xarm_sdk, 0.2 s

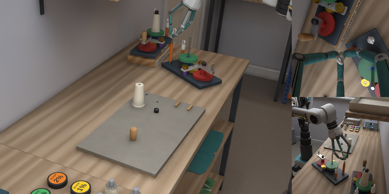R 669 -626 165, 41 5 -91, -91 2 -41, 13, tips 0 -11 199, 12 7 199, -11 7 198. Base. Camera 60 949 746, 37 -80 -47, -89 -44 6
arm.set_servo_cartesian([669.2, -625.5, 164.6, -156.0, 3.0, -90.1])
arm.set_gripper_position(63)
arm.move_thumb(0.0, -11.3, 198.5)
arm.move_index(12.0, 7.4, 198.7)
arm.move_middle(-11.4, 6.9, 198.4)
base.move(0.0, 0.0, 0.0)

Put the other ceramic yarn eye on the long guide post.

arm.set_servo_cartesian([669.9, -625.8, 157.8, -156.0, 3.0, -89.5])
arm.set_gripper_position(1)
arm.move_thumb(0.0, -6.7, 197.3)
arm.move_index(0.3, 3.0, 194.6)
arm.move_middle(-0.3, 3.9, 195.4)
